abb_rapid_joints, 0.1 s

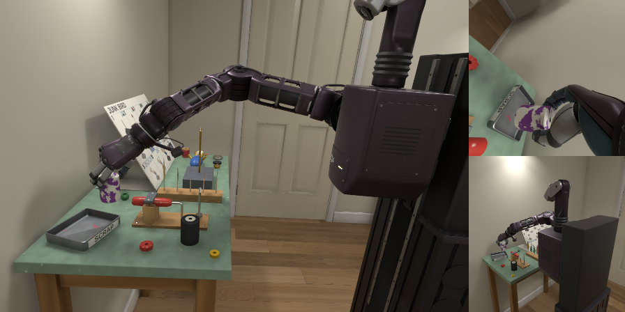R joints 101 17 -113 81 62 -37 11, 640 26 133, 50 -24 -83, 43 90 0, 37, tips 13 15 104, 20 65 105, 5 64 105, -8 34 48, -18 35 43. Torso joints 604. Base. Camera 338 602 400, 3 -95 -30, -100 -5 7
MoveAbsJ [101.1,16.8,-113.1,81.4,62.2,-36.7,10.6], vmax, fine, tool0;
g_MoveTo 36.8;
Set_thumb [12.9,15.1,104.4];
Set_index [20.0,64.9,105.2];
Set_middle [4.6,64.0,105.4];
Set_ring [-8.3,34.4,47.7];
Set_little [-18.3,34.6,43.2];
Set_torso [603.6];
Set_base [0.0,0.0,0.0];

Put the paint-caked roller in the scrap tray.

MoveAbsJ [95.0,7.5,-113.3,64.4,60.5,-37.2,13.6], vmax, fine, tool0;
g_MoveTo 22.4;
Set_thumb [14.4,36.1,99.5];
Set_index [19.0,53.5,103.6];
Set_middle [4.5,54.0,102.8];
Set_ring [-8.4,34.0,48.3];
Set_little [-18.1,34.6,43.2];
Set_torso [605.0];
